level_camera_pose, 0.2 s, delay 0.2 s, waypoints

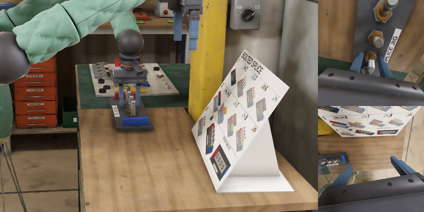R 73 250 1338, 0 100 0, 28 0 -96, 110. L -85 543 1732, 0 100 0, -99 0 -16, 43. Camera 581, 1 30 95, 100 -3 0
R518562584500600500528500404110 L479636683500600500401500484043

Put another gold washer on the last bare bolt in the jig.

R518562584500600500527500404110 L479630683500600501401500484043
